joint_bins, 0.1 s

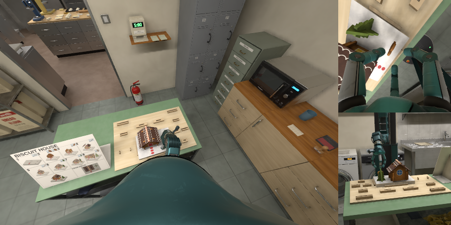R joints 6 -10 116 18 -64 155, 400 0 121, 9 1 -100, -95 -30 -9, 49, tips 0 -34 152, 28 16 152, -28 16 153. Torso joints 834. Base. Camera 103 -1 900, 59 -1 -81, -2 -100 0

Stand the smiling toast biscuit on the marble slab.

134 130 139 130 113 127 103 128 128 128 128 128 128 128 128 128 128 128 128 128
